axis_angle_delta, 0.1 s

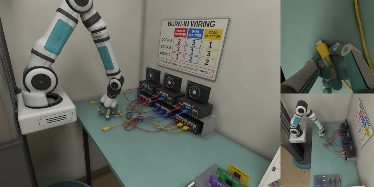R 378 90 814, -11 41 -90, 25 -87 -43, 39, tips 0 28 99, 18 -5 148, 16 22 108, -16 22 108, -19 -6 148. Base. Camera 16 -758 1305, 56 75 -36, 81 -58 6

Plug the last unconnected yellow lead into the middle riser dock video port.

position: 0.1 0.0 -0.3; rotation: -0.56 -0.83 0.03 0.3; gripper: 3.8; thumb: 0.0 -0.1 0.0; index: -0.3 0.1 -0.3; middle: 0.0 0.0 0.0; ring: 0.0 0.0 0.0; little: 0.5 0.7 -0.5
base: 0.0 0.0 0.0
